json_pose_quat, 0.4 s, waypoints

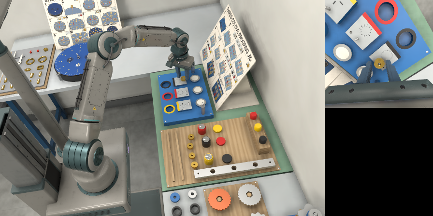R 461 456 56, 0 0 -100, -81 58 0, 33. Base. Camera 400 -576 1037, -4 66 -75, 99 -10 -14
{"arm": {"position": [0.461, 0.456, 0.056], "rotation": [0.001, 0.457, -0.889, 0.000], "gripper": 0.033}, "base": [0.000, 0.000, 0.000]}

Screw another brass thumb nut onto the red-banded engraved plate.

{"arm": {"position": [0.458, 0.400, 0.076], "rotation": [0.001, 0.686, -0.728, 0.000]}}
